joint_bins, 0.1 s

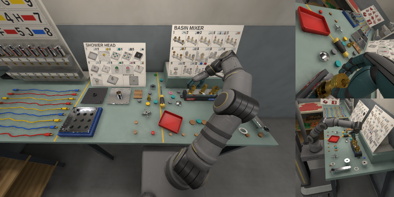R joints 43 36 23 62 22 100 -116, 471 -132 897, 4 3 -100, -6 100 2, 30, tips 13 18 104, 21 59 105, 6 62 105. Torso joints 363. Base. Head 0 50. Camera 17 158 1331, 64 0 -77, 0 -100 0

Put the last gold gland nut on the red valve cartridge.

128 128 128 128 128 128 128 48 128 128 128 128 128 128 128 128 128 128 128 128 128 128 128
